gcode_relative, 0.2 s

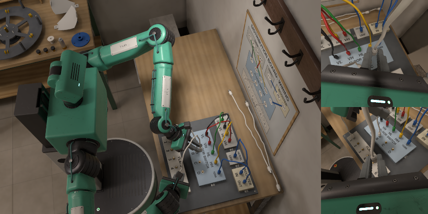R 457 -298 189, 27 70 -66, 93 -37 -1, 13. L 547 -183 191, 70 -27 -66, -36 -93 -1, 13. Base. Camera 461 -741 1542, -4 50 -87, 99 -7 -9

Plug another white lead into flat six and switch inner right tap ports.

T1 G91 G1 X-0.9 Y-0.3 Z-45.0 A0.0 B0.0 C0.0 S0.0
T2 G91 G1 X-0.4 Y0.1 Z-43.7 A0.0 B0.0 C0.0 S0.0
